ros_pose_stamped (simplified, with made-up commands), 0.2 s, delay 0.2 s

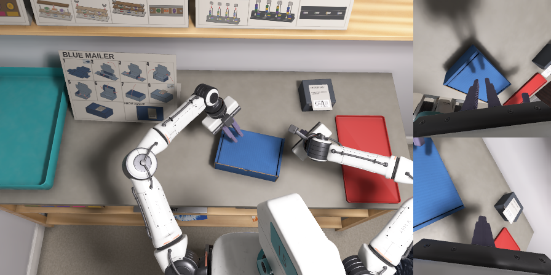R 540 -155 927, 56 -6 -83, 60 -66 45, 0. L 520 86 925, -14 -44 -89, 70 -68 23, 19. Base. Camera 8 183 2127, 39 1 -92, 4 -100 1
right_pose: {position: {x: 0.5403, y: -0.1551, z: 0.9270}, orientation: {x: 0.874, y: 0.387, z: 0.254, w: 0.144}}
right_gripper: {position: 0.0000}
left_pose: {position: {x: 0.5203, y: 0.0858, z: 0.9251}, orientation: {x: 0.904, y: 0.356, z: -0.149, w: 0.185}}
left_gripper: {position: 0.0190}
base: {forward: 0.0000, left: 0.0000, turn_left: 0.000}

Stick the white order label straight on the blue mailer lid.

right_pose: {position: {x: 0.6035, y: -0.2076, z: 0.9248}, orientation: {x: 0.720, y: 0.548, z: 0.335, w: 0.261}}
right_gripper: {position: 0.0290}
left_pose: {position: {x: 0.5223, y: 0.0977, z: 0.9372}, orientation: {x: 0.784, y: 0.558, z: -0.202, w: 0.182}}
left_gripper: {position: 0.0270}
base: {forward: -0.0001, left: 0.0000, turn_left: 0.000}
